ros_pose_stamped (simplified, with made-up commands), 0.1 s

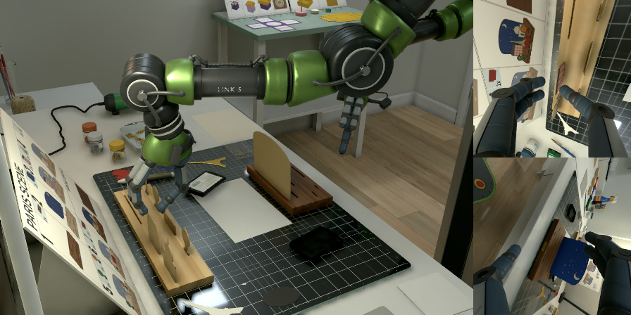R 245 -45 101, 28 79 -55, 6 55 83, 100, tips 0 -59 146, 12 58 147, -12 58 147. L 648 293 117, 28 16 -95, -82 -46 -32, 22, tips 0 20 145, 12 -19 147, -12 -19 146. Base. Camera 466 1067 634, 3 -88 -47, -100 -4 0
right_pose: {position: {x: 0.2453, y: -0.0454, z: 0.1007}, orientation: {x: 0.093, y: 0.874, z: 0.463, w: 0.113}}
right_gripper: {position: 0.0997}
right_thumb: {thumb_x: 0.0000, thumb_y: -0.0588, thumb_z: 0.1458}
right_index: {index_x: 0.0115, index_y: 0.0581, index_z: 0.1467}
right_middle: {middle_x: -0.0115, middle_y: 0.0579, middle_z: 0.1469}
left_pose: {position: {x: 0.6485, y: 0.2930, z: 0.1169}, orientation: {x: -0.852, y: 0.498, z: -0.083, w: 0.141}}
left_gripper: {position: 0.0218}
left_thumb: {thumb_x: 0.0000, thumb_y: 0.0201, thumb_z: 0.1451}
left_index: {index_x: 0.0115, index_y: -0.0189, index_z: 0.1467}
left_middle: {middle_x: -0.0115, middle_y: -0.0186, middle_z: 0.1463}
base: {forward: 0.0000, left: 0.0000, turn_left: 0.000}

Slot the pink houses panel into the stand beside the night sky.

right_pose: {position: {x: 0.2451, y: -0.0453, z: 0.1008}, orientation: {x: 0.093, y: 0.875, z: 0.462, w: 0.114}}
right_gripper: {position: 0.1003}
right_thumb: {thumb_x: 0.0000, thumb_y: -0.0591, thumb_z: 0.1458}
right_index: {index_x: 0.0115, index_y: 0.0585, index_z: 0.1465}
right_middle: {middle_x: -0.0115, middle_y: 0.0583, middle_z: 0.1469}
left_pose: {position: {x: 0.6495, y: 0.2931, z: 0.1080}, orientation: {x: -0.851, y: 0.498, z: -0.083, w: 0.141}}
left_gripper: {position: 0.0217}
left_thumb: {thumb_x: 0.0000, thumb_y: 0.0202, thumb_z: 0.1450}
left_index: {index_x: 0.0115, index_y: -0.0187, index_z: 0.1460}
left_middle: {middle_x: -0.0115, middle_y: -0.0187, middle_z: 0.1463}
base: {forward: 0.0002, left: -0.0001, turn_left: 0.000}
